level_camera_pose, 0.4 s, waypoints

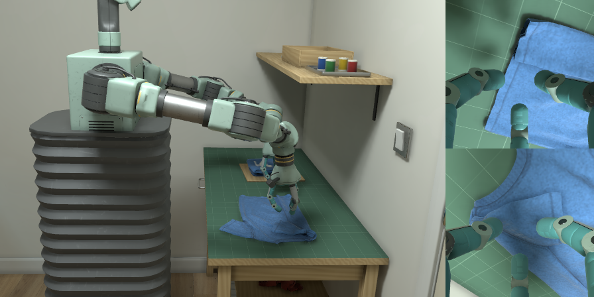R 225 571 1314, 13 99 0, -38 5 92, 37, tips 0 -27 147, 23 13 147, -23 13 147. L 223 574 1622, 13 99 0, 78 -10 -61, 33, tips 0 24 147, 21 -12 147, -21 -13 146. Base. Camera 672, 1 28 96, 100 -3 0
R556643579513599500462505592037t500500500i500500500m500500500 L556643656513599500578490439033t500500500i500500500m500500500 B500500500

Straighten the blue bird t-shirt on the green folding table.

R515645592502600499495501600037t500499500i501500500 L527645653503600499560498420033i500499500m500499501
